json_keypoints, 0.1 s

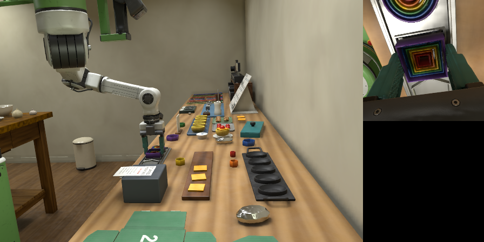R 493 304 34, 0 0 -100, 100 0 0, 58. Base. Camera 779 -837 386, -14 97 -20, 99 13 -6
{"arm": {"points": [492.9, 304.8, 153.6, 453.8, 304.4, 33.6, 531.9, 304.5, 33.6]}, "base": [0.0, 0.0, 0.000]}

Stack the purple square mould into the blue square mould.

{"arm": {"points": [492.9, 304.8, 147.3, 456.3, 304.5, 27.2, 529.6, 304.6, 27.3]}, "base": [0.2, 0.1, 0.000]}
